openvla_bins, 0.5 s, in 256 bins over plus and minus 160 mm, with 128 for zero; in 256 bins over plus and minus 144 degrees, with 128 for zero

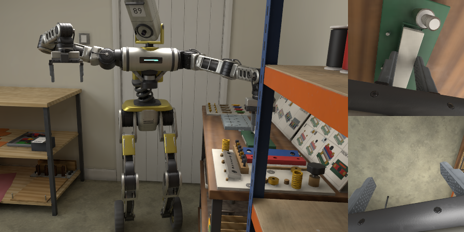R -471 -162 1342, -2 97 24, 98 -3 19, 110. L 339 49 1226, -2 97 24, -100 -3 5, 29. Base. Camera 399, 2 -97 -24

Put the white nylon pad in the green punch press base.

128 128 128 128 128 128 255 128 135 130 128 128 128 0 128 128 128
